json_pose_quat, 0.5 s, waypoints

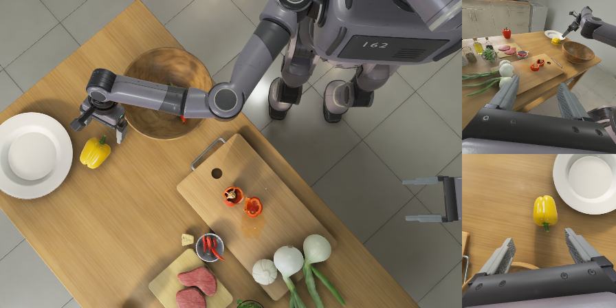R 363 -736 151, 36 -24 -90, -41 -91 8, 94. L 514 43 310, 9 -91 -41, -100 -10 0, 72. Camera 531 -368 1236, -11 -1 -99, -6 100 0
{"right": {"position": [0.363, -0.736, 0.151], "rotation": [0.083, 0.955, -0.197, 0.204], "gripper": 0.094}, "left": {"position": [0.514, 0.043, 0.310], "rotation": [0.364, 0.622, -0.565, 0.401], "gripper": 0.072}}

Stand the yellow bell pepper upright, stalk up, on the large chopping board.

{"right": {"position": [0.401, -0.787, 0.056], "rotation": [0.083, 0.918, -0.269, 0.277]}}
